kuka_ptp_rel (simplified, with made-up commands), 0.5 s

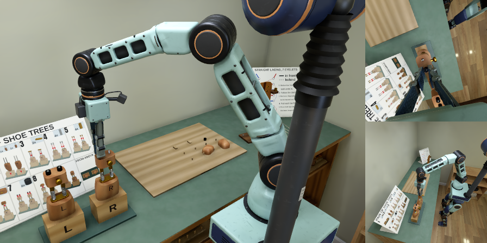R joints -43 28 -10 85 6 68 126, 464 310 289, 0 1 -100, -100 8 0, 14. Torso joints 438. Base. Camera -308 594 811, 69 -55 -47, -61 -79 3

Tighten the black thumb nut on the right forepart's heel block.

PTP_REL {A1 -4.85, A2 0.78, A3 -7.07, A4 -0.28, A5 3.78, A6 0.83, A7 34.59}
GRIP(28.6)
